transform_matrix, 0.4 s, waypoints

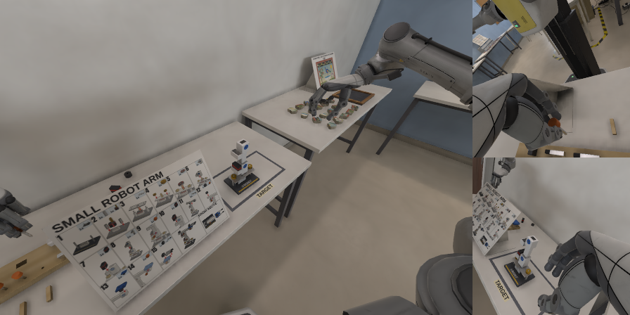R 621 -431 351, -10 25 -96, 50 85 18, 38, tips 14 23 134, 25 78 135, 7 77 136, -11 43 72. L 445 479 225, -2 -3 -100, 50 87 -3, 9, tips 17 -38 135, 26 -64 136, 6 -63 135, -11 -47 60. Base. Camera 137 -17 634, 74 -15 -66, -20 -98 0
right matrix: -0.863 0.496 -0.095 0.621 0.460 0.851 0.254 -0.431 0.207 0.176 -0.962 0.351; gripper: 0.038; thumb: 0.014 0.023 0.134; index: 0.025 0.078 0.135; middle: 0.007 0.077 0.136; ring: -0.011 0.043 0.072
left matrix: -0.866 0.499 -0.017 0.445 0.500 0.866 -0.025 0.479 0.002 -0.030 -1.000 0.225; gripper: 0.009; thumb: 0.017 -0.038 0.135; index: 0.026 -0.064 0.136; middle: 0.006 -0.063 0.135; ring: -0.011 -0.047 0.060
base: 0.000 0.000 0.000

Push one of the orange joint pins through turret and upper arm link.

right matrix: -0.863 0.496 -0.095 0.621 0.460 0.850 0.256 -0.431 0.207 0.177 -0.962 0.352; middle: 0.007 0.078 0.136; ring: -0.011 0.043 0.071
left matrix: -0.868 0.496 -0.017 0.483 0.496 0.868 -0.035 0.379 -0.003 -0.038 -0.999 0.333; gripper: 0.000; thumb: 0.017 -0.052 0.130; index: 0.024 -0.055 0.133; middle: 0.006 -0.058 0.133; ring: -0.011 -0.046 0.061
